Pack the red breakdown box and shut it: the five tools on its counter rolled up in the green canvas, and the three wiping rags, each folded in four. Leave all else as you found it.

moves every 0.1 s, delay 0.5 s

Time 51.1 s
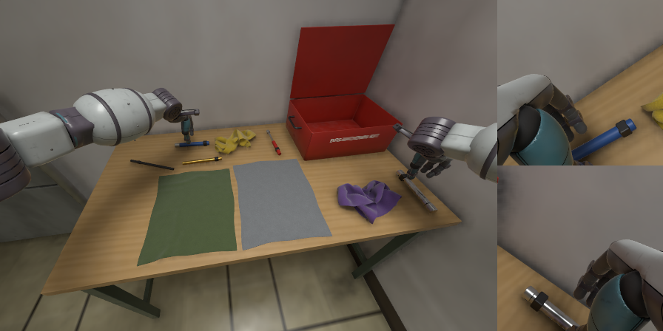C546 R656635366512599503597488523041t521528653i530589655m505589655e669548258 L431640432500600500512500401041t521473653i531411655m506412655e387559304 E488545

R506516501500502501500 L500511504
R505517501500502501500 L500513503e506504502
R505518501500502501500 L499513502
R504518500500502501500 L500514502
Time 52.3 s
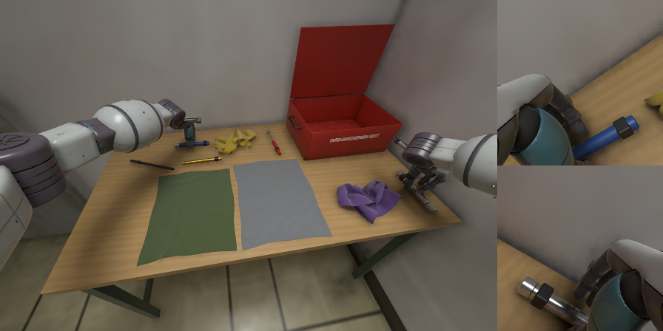C546 R663653366508600501599492511041t521527653i530589655m505589655e667554263 L430653438500600500512500401040t521472654i530412654m506412655e396567308 E488545

Lt500500499
R500502500 L500502500
R500503500 L500503500t499500499
L500503500t499500500
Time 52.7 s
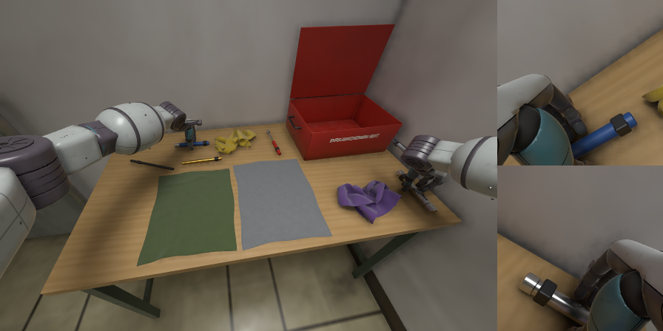C546 R663655367507600501599493511041t521527653i530589655m505589655e667554263 L430655438500600500512500401040t522472654i530412654m506412655e397568308 E488545

hold
Lm500501500
Lt500496500i500502500m500502500
Rt500502500i500498500m500499500 Lt500492499i499505499m500504499
R500501501t500506500i500495500m500495500 Lt501483497i499510498m500506498
Ri500494500 L500502501t502473493i500516496m500509497
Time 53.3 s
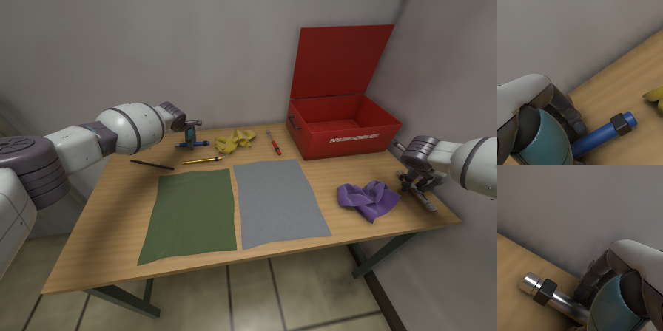C546 R663655367507600501599493511041t521527653i530589655m505589655e667554264 L430655439500600500512500401040t522472653i530412654m506411655e397569308 E488545

R500500501t500506500i500494500m500494500 L500501501t502475492i500516496m500509497
Rt500505500i500494500m500494500 Lt502482494i500514497m500508499
Rt500505500i500494500m500494500 Li500514496m501508498
Rt500505500i500498500m500494500 Lt502481494i500515496m501508498
Rt500505500m500494500 Lt502479493i499516495m500509498
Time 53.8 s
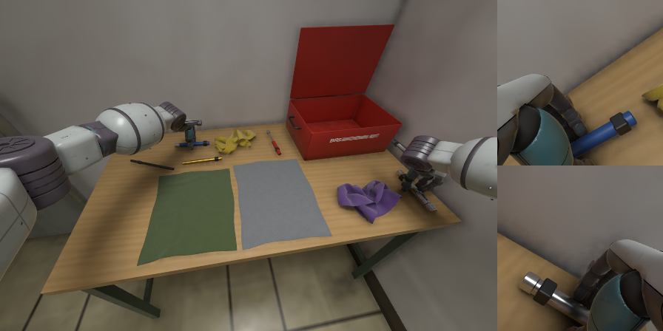C546 R663655367507600501599493511038t522529654i530587655m505587655e667554264 L430655438500600499512499401028t522465652i529417653m506416654e397569308 E488545

Rt500505500m500498500
Rt500508497i500492498m501497498 Lt502478492i499517495m500510497
Rt502519493i499485495m501493496
Rt503529489i499479493m501489495
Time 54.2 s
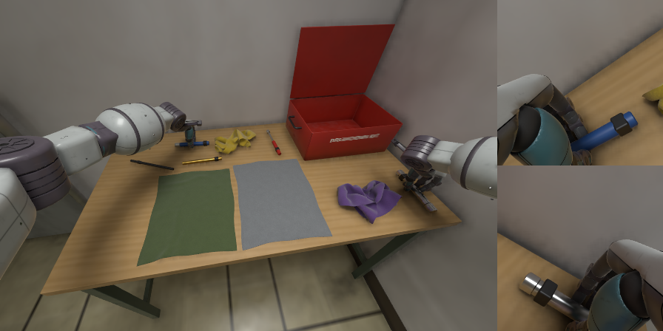C546 R663655367507600501599493511024t522536654i530580655m505579655e666554263 L430655438500600500512500401014t522457651i530422653m506421653e397569308 E488545

Rt503529489i499481493
hold
hold
R499497500 L500499500
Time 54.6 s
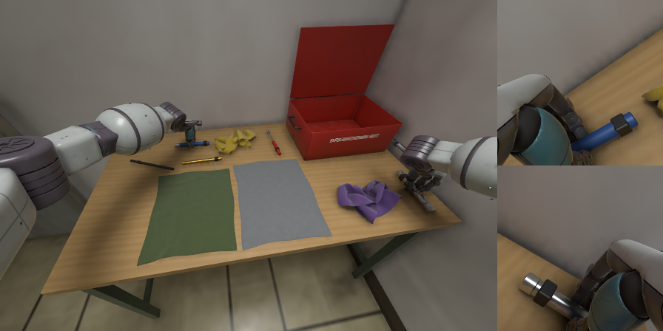C546 R663655367507600501599493511018t522539654i530578655m505577655e667554264 L430655438500600500511500401014t522457651i529423653m505422654e397569308 E488545

R499495500500499500500 L500496499
R499491500 L500492499
R499489499 L499489499
R498487499500499500500 L500487498
R497487499 L501488498
